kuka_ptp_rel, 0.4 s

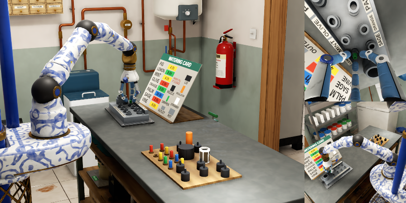R joints -39 47 -6 70 5 63 -83, 530 335 78, 0 0 -100, -43 90 0, 27, tips 0 -22 147, 18 10 147, -18 11 147. Torso joints 539. Base. Camera -233 -1672 620, 39 89 -25, 91 -41 -2

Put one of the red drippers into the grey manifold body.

PTP_REL {A1 3.90, A2 -9.33, A3 -0.60, A4 12.44, A5 -0.20, A6 -3.14, A7 -4.44}
GRIP(29.0)
